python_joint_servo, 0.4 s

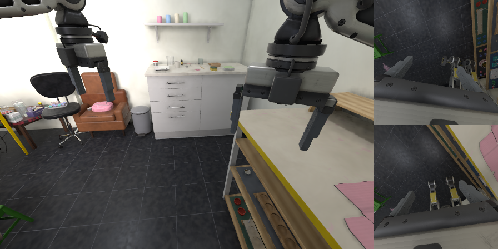R joints 105 9 -72 83 -77 111 -101, 405 10 234, 0 0 -100, 0 -100 0, 110. L joints -8 121 20 89 121 -100 9, 373 445 259, 0 0 -100, 0 -100 0, 110. Torso joints 349. Base. Head 26 30. Camera 123 40 396, 77 38 -51, 44 -90 0
right.servo_j([1.832, 0.151, -1.257, 1.452, -1.339, 1.942, -1.755])
right.gripper.move(0.110)
left.servo_j([-0.131, 2.117, 0.341, 1.551, 2.117, -1.742, 0.160])
left.gripper.move(0.110)
torso.move(0.349)
base.move(0.000, 0.000, 0.000)
head.move(0.459, 0.530)

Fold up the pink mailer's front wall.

right.servo_j([1.829, 0.151, -1.259, 1.446, -1.342, 1.942, -1.762])
left.servo_j([-0.142, 2.123, 0.344, 1.545, 2.120, -1.738, 0.158])
base.move(0.012, 0.000, -0.017)
